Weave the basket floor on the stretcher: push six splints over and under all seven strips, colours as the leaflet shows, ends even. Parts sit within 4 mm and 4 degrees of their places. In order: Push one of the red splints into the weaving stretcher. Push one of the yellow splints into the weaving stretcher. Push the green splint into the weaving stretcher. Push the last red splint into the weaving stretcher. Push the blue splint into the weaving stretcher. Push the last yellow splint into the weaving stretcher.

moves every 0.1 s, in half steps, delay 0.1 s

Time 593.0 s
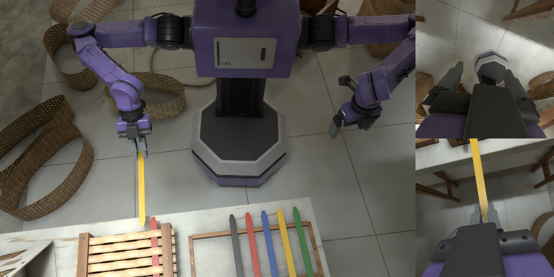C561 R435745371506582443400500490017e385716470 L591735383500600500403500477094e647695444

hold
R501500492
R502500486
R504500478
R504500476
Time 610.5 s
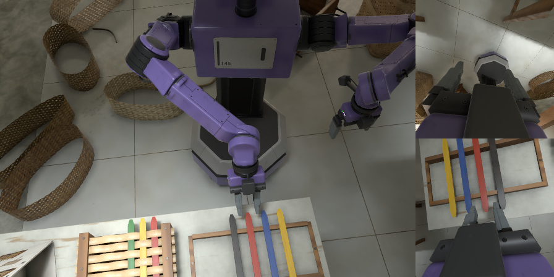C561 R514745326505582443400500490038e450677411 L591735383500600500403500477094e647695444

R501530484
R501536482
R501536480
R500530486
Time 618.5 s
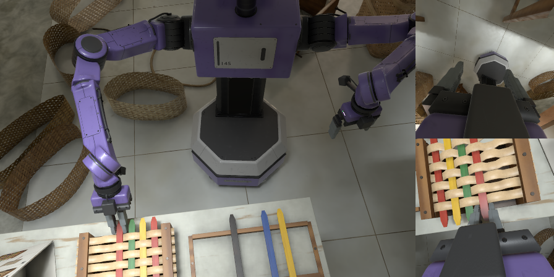C561 R424746315506582443400500491020e404691428 L591735383500600500403500477094e647695444

R506452501
R518440503
R545448508
R573466512500500500518e514476498
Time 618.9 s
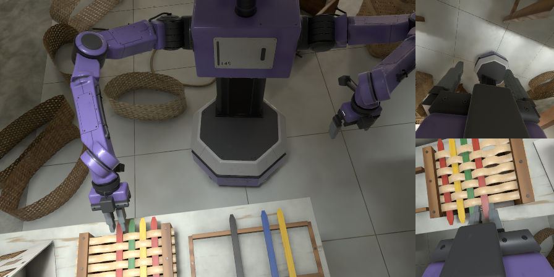C561 R426738316506582443400500491020e406687429 L591735383500600500403500477094e647695444

R601488517e519476493
R616498519e528472488
R626500521e539464484
R630502522e546464481
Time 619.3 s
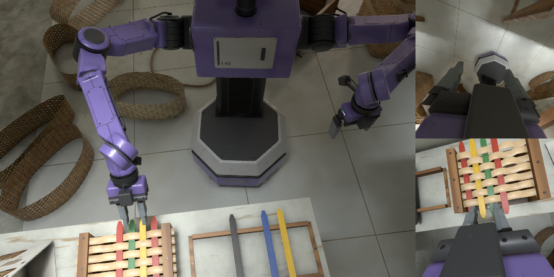C561 R443735319505582443400500491038e410682427 L591735383500600500403500477094e647695444

R630502522e550466478
R628504521e557468475
R629508519e563470472
R627512515e572474469
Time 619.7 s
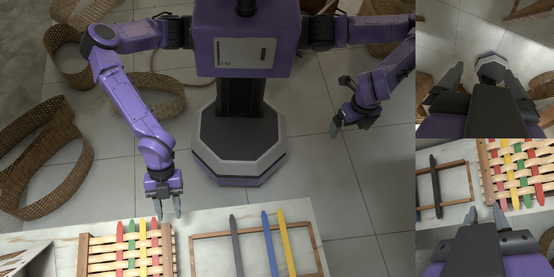C561 R466736322505582443400500491038e420676423 L591735383500600500403500477094e647695444

R630516511e579480466
R628520509e583486465
R630520509e587492466
R628522509e590496468
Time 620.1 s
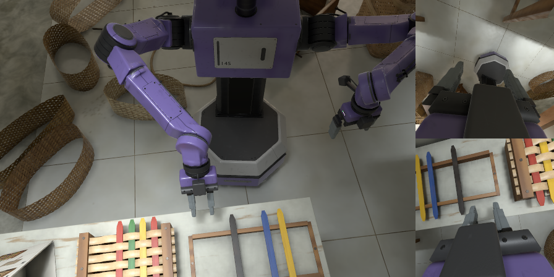C561 R488738324505582443400500491038e435673417 L591735383500600500403500477094e647695444

R628522509e594502471
R626522509e596506473
R620520510e591512479
R610518510e584516482
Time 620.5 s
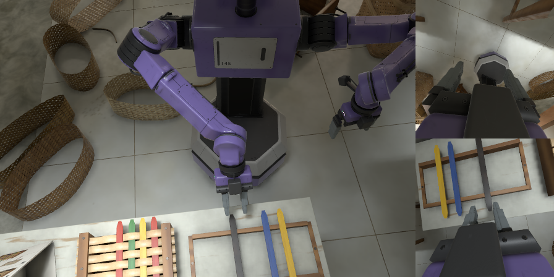C561 R511742326505582443400500491038e452674412 L591735383500600500403500477094e647695444

R584512508
R556508505
R528504501
hold
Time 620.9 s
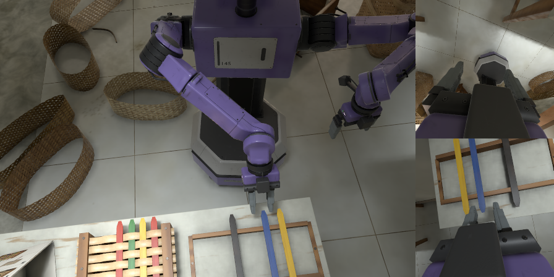C561 R525745327505582443400500491038e461676411 L591735383500600500403500477094e647695444

hold
hold
R500506498
R499516492
R501534484
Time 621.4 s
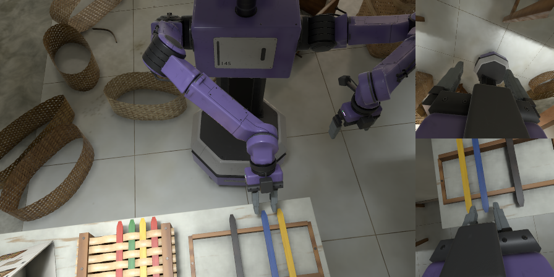C561 R526745327506582443400500491038e462676411 L591735383500600500403500477094e647695444

R500544478
R501544480
R501532484
hold
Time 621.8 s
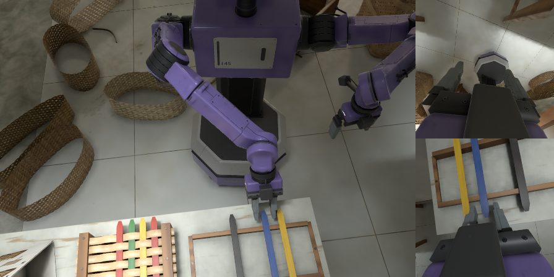C561 R526752323505582443400500491038e464681408 L591735383500600500403500477094e647695444

R498506498
hold
hold
hold
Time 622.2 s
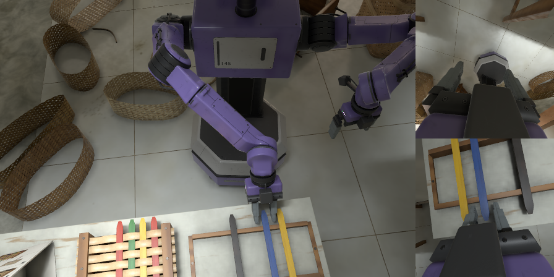C561 R526754323506582443400500491038e464681408 L591735383500600500403500477094e647695444

R500500500500500500462
hold
hold
hold
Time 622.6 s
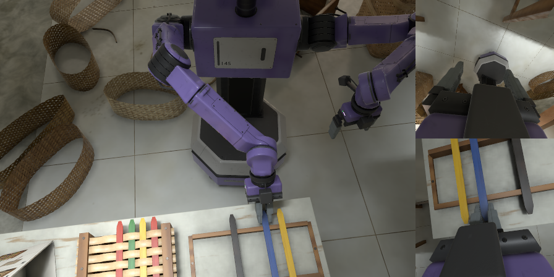C561 R526754323506582443400500491017e464681408 L591735383500600500403500477094e647695444

R500498500
R500488502
R499472506e489490504
R493446515e480476511
R484426524
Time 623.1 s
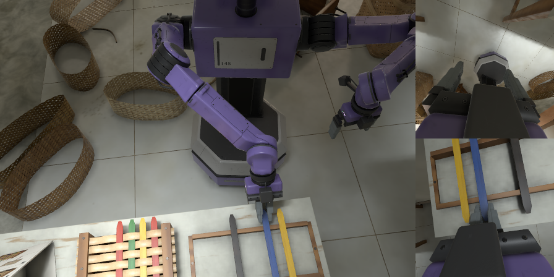C561 R525750324506582443400500491017e463680409 L591735383500600500403500477094e647695444

R462422532
R437436540
R410460544e412454542
R391482547e399464544
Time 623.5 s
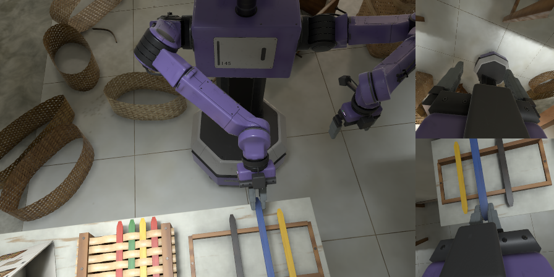C561 R516738330506582442400500490017e452670415 L591735383500600500403500477094e647695444

R380496549e393474547
R378502549e394480551
R378502549e395488556
R378502549e397498560
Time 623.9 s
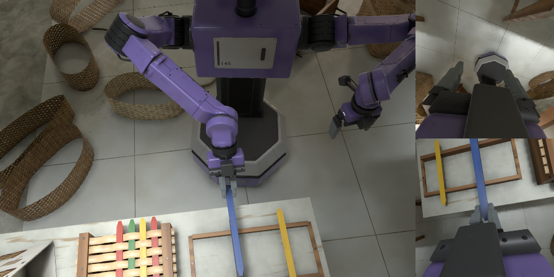C561 R496737338506582442400501490017e433666424 L591735383500600500403500477094e647695444

R378502549e398506566
R378504549e397516570
R378504549e400526575
R378502549e402536579
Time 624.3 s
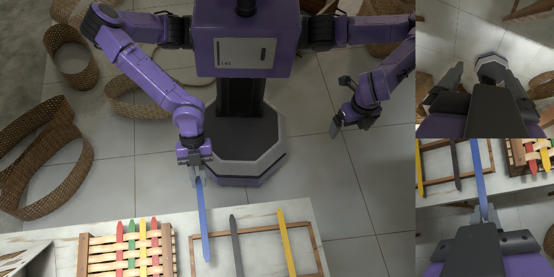C561 R475738347506582442400501490017e415669436 L591735383500600500403500477094e647695444

R378502549e405548584
R378502549e408558588
R378504549e406586588
R380504549e407620584
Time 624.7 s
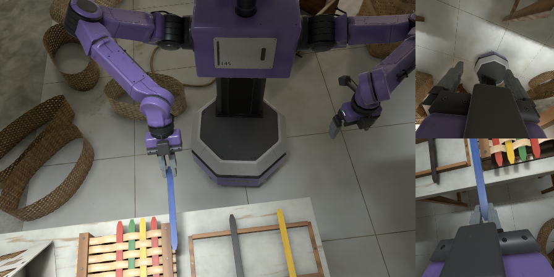C561 R454737355506582442400501490017e398679451 L591735383500600500403500477094e647695444

R380504549e416652581
R380504549e436662579
R378504549e459654576
R379504547e480640572
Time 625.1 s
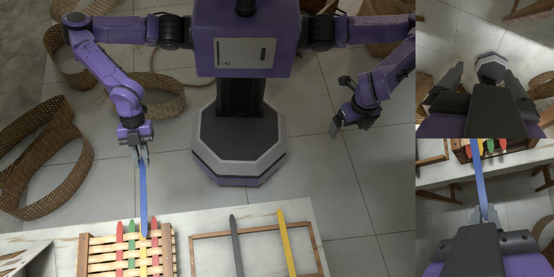C561 R433738363507582442401501490017e385706465 L591735383500600500403500477094e647695444

R383504545e493612568
R394510539e503588557
R417526523e505560541
R444540505
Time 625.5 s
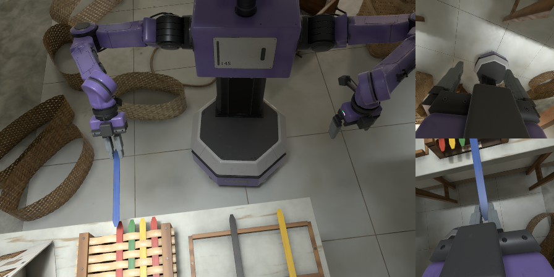C561 R414739370506582442400501490017e385723476 L591735383500600500403500477094e647695444

R471546491
R488540488
R497524491
hold
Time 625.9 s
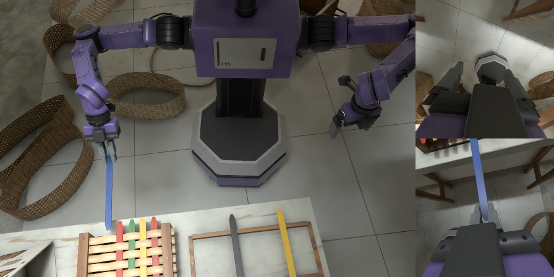C561 R411746368506582443400500491017e385726477 L591735383500600500403500477094e647695444

hold
hold
R503500494
R502502486
R504502478
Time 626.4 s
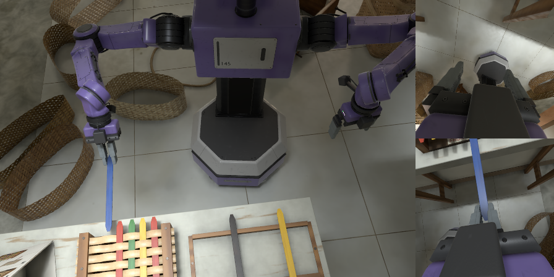C561 R411746367506582443400500491017e385724476 L591735383500600500403500477094e647695444

R502500476
R502494476
R502490478
R501492480
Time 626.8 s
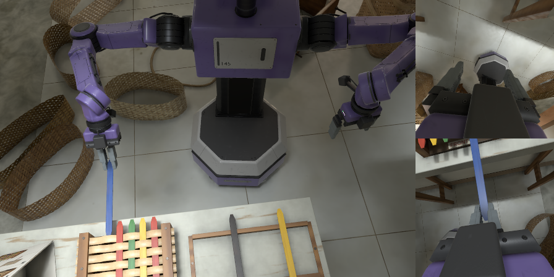C561 R411746363506582443400500491017e385720473 L591735383500600500403500477094e647695444

R504496478
R502500474
R503500468
R504500462
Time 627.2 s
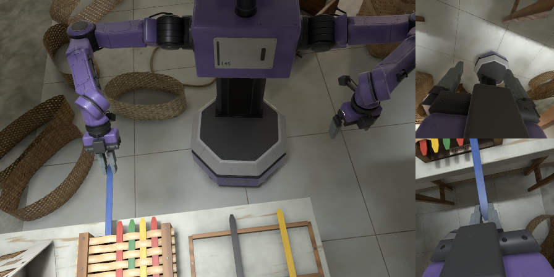C561 R412746359506582443400500491017e385715469 L591735383500600500403500477094e647695444

R506500454
R505500444
R507502434
R507500424
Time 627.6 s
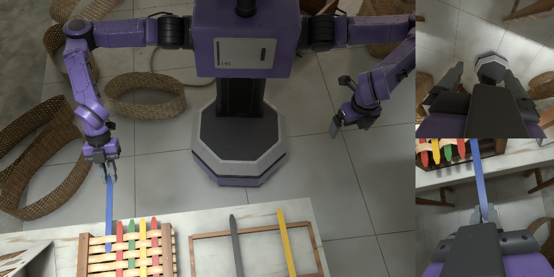C561 R413746350506582443400500491017e386705461 L591735383500600500403500477094e647695444

R508500416
R507498410
R509498408
R509498408
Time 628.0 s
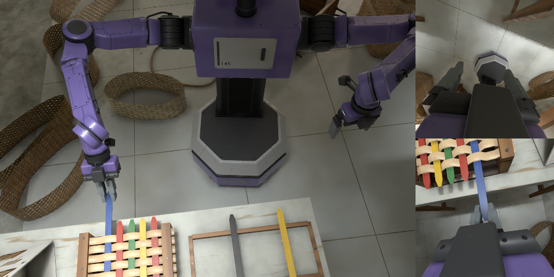C561 R414746335506582444400500491017e392695447 L591735383500600500403500477094e647695444

R510498413
R509500422
R507498436
R504498450
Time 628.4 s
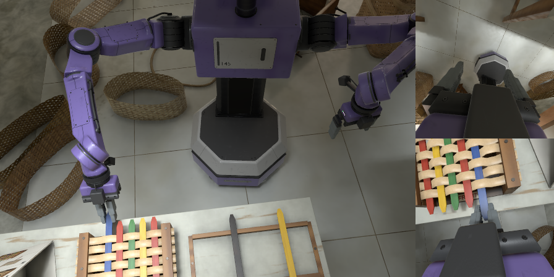C561 R416746321506583444400500491017e400692434 L591735383500600500403500477094e647695444

R502498464
R502500476
R500500486
hold
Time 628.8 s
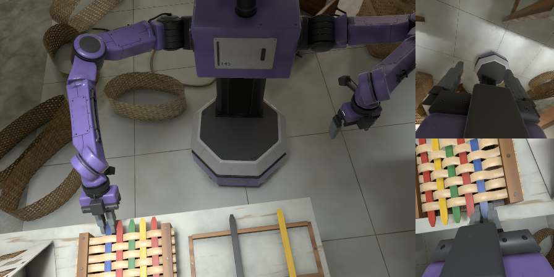C561 R416746315506582443400500490017e403692429 L591735383500600500403500477094e647695444

R499500496
hold
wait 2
R500500500500500500510
R500500500500500500503
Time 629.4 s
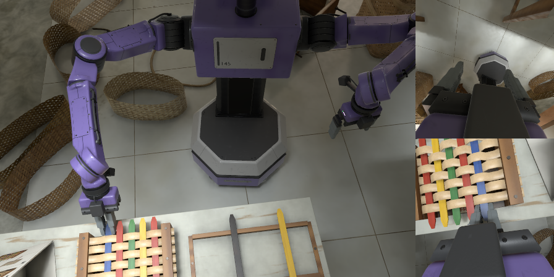C561 R416746315506582443400500491017e403692429 L591735383500600500403500477094e647695444

R500492500
R500482500
R504462501
R508444501
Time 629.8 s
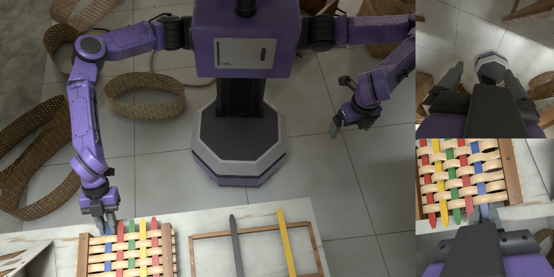C561 R416744315506582443400500490020e404691429 L591735383500600500403500477094e647695444

R528442505e505480505
R553456509
R583478514500500500518
R607492516
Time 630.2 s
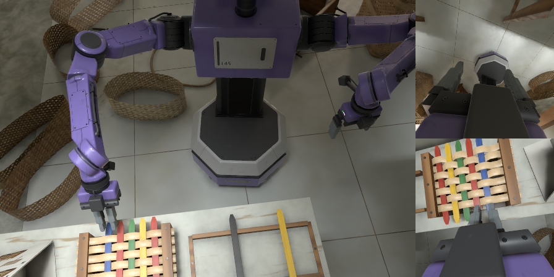C561 R422736316506582443400500491020e405687430 L591735383500600500403500477094e647695444

R621498518e526468492
R627500519e533468487
R626502521e537468484
R626502521e546466481
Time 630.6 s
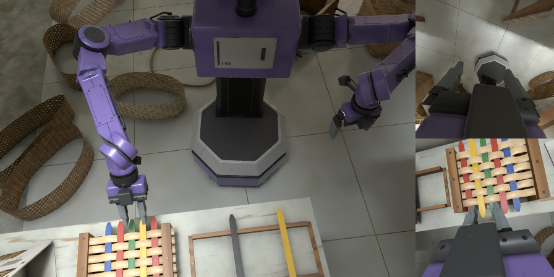C561 R443735319505582443400500491038e411681428 L591735383500600500403500477094e647695444

R627502519e550466478
R627502519e557468475
R627504517e563470472
R625510515e570474471
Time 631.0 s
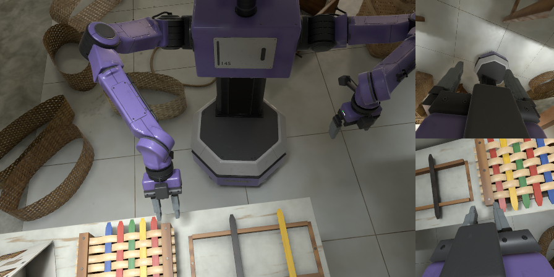C561 R465735322505582443400500491038e420675424 L591735383500600500403500477094e647695444

R626514513e576480468
R626516511e580484469
R626516511e584490467
R626518509e588494470
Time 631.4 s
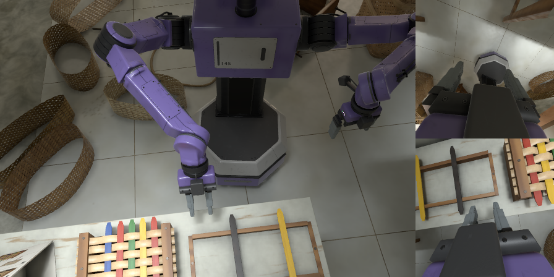C561 R487738325505582443400500491038e434672418 L591735383500600500403500477094e647695444

R624518508e590498472
R626518509e593504475
R624516510e593510477
R626516511e595516479
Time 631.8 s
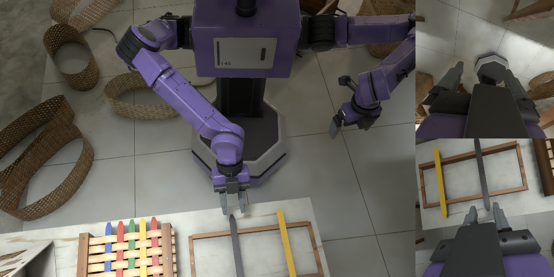C561 R509741326505582443400500491038e451672413 L591735383500600500403500477094e647695444

R622516510e594520483
R614516509e589526486
R594514507
R566508505
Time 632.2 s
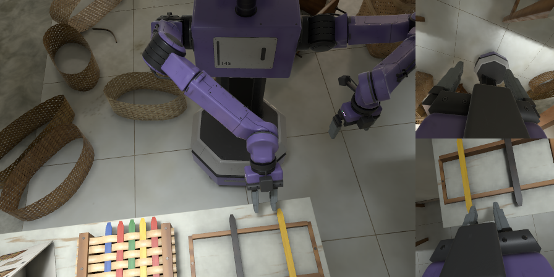C561 R530744328505582443400500491038e467677411 L591735383500600500403500477094e647695444

R538504504
R518502501
hold
R500500500
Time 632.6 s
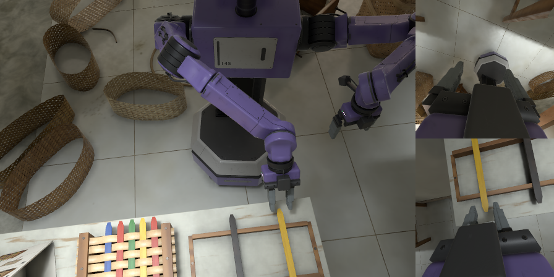C561 R537745329505582443400500491038e471678411 L591735383500600500403500477094e647695444

hold
hold
R499508496
R500518490
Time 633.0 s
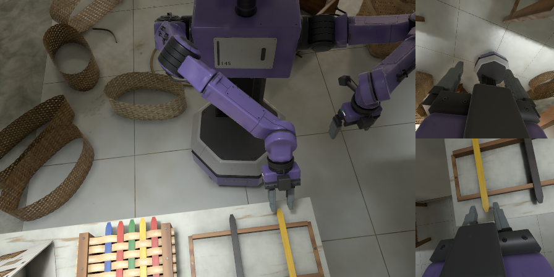C561 R537745329506582443400500491038e471678411 L591735383500600500403500477094e647695444

R501534484
R502542478
R501542480
R501530484
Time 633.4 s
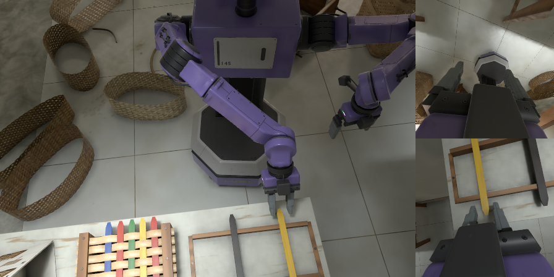C561 R537751326505582443400500491038e473683409 L591735383500600500403500477094e647695444

R499518492
hold
hold
hold
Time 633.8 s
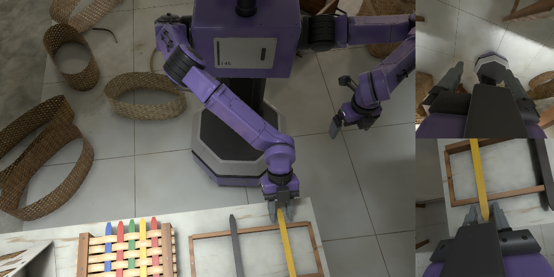C561 R537754324506582443400500491038e474684408 L591735383500600500403500477094e647695444

R500498500500500500462
hold
hold
hold
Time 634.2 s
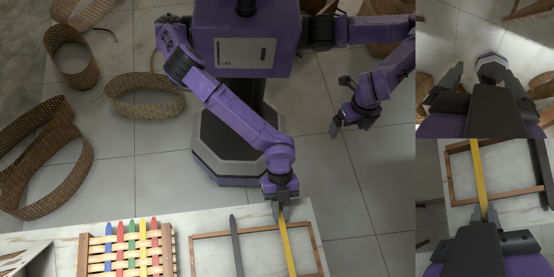C561 R537754324506582443400500491017e474684408 L591735383500600500403500477094e647695444

hold
R499488504
R497472508e489488502
R491444515e480472509
R482424521e469458517
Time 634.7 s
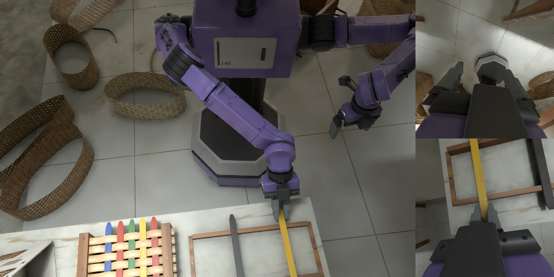C561 R537750325506582443400500491017e472682409 L591735383500600500403500477094e647695444

R458422532e449442526
R431436537e428438531
R402462541e407442535
R384484542e396450538
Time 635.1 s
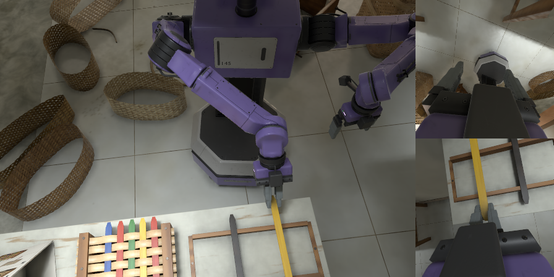C561 R527738331506582442400500490017e461671414 L591735383500600500403500477094e647695444

R373498542e392460541
R371502542502500502500e392470543
R373502542e393480547
R373502542e394488551
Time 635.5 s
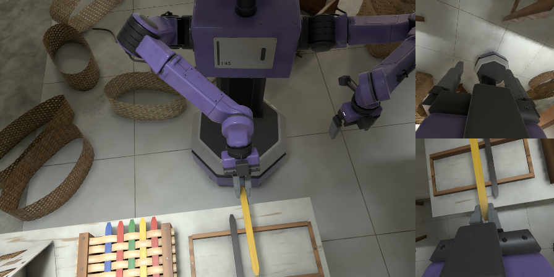C561 R505737338506582443400500490017e442665421 L591735383500600500403500477094e647695444

R371502542e393496557
R371502542e395504562
R371502542e396514566
R373502542e397522570
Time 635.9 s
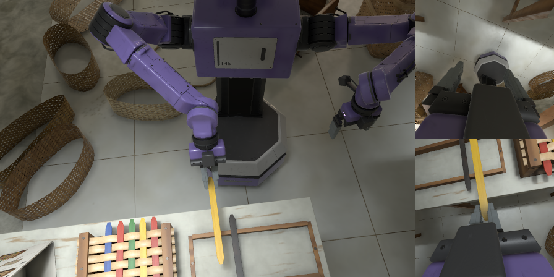C561 R483737345506582443401500490017e423665432 L591735383500600500403500477094e647695444

R371502542e398532574
R371504542e400544579
R371504542e405556584
R373504542e403580583
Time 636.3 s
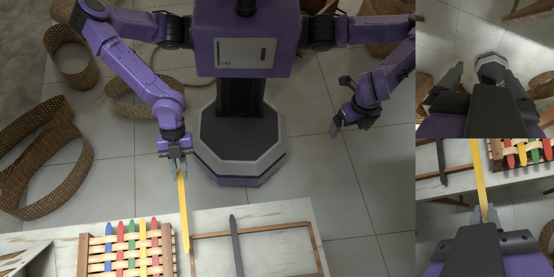C561 R461738352506582443401500490017e405673446 L591735383500600500403500477094e647695444

R374502540e401614581
R374502540e408644578
R373506542e427660575
R371506542e449656575
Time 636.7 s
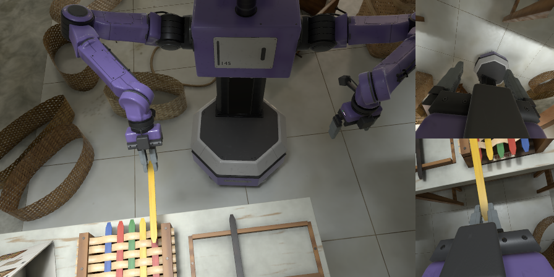C561 R439737359506582443401500490017e388695460 L591735383500600500403500477094e647695444

R371504542
R371504542
R376504540e498604559
R382508537e506584550
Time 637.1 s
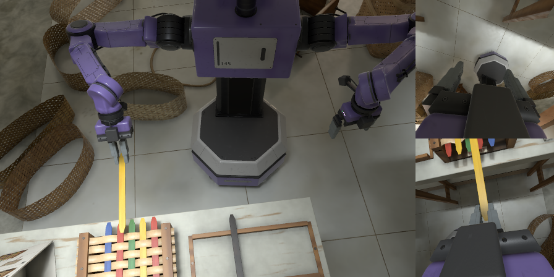C561 R417738366506582442401500490017e385719472 L591735383500600500403500477094e647695444

R403518522e506554536
R428532508
R459538493
R482534487
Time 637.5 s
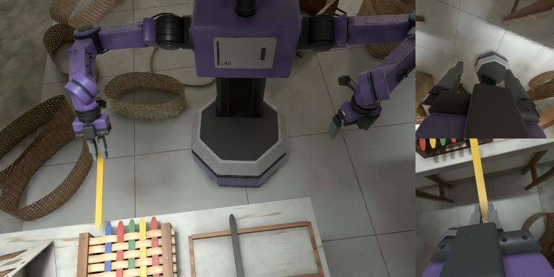C561 R403742369506582443400500490017e386727477 L591735383500600500403500477094e647695444

R496522489
hold
R500502500
hold
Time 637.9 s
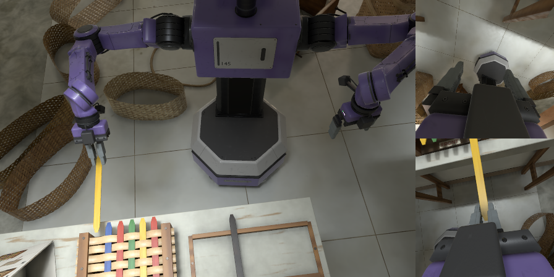C561 R403745367505582443400500490017e385726477 L591735383500600500403500477094e647695444

hold
R501502494
R502502486
R503502480
R504500476
R502504478
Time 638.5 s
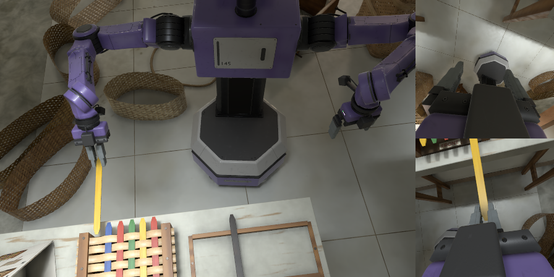C561 R403745365505582443400500490017e385723475 L591735383500600500403500477094e647695444

R502508478
R501506480
R502504478
R502500474
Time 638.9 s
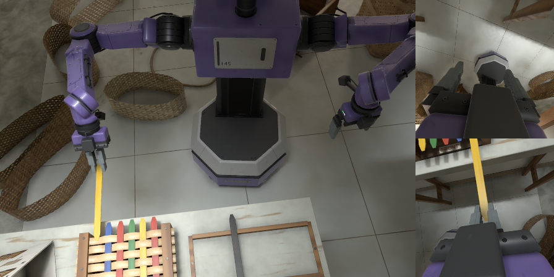C561 R404746361505582443400500490017e385719472 L591735383500600500403500477094e647695444

R503500468
R505500460
R506500454
R507498444
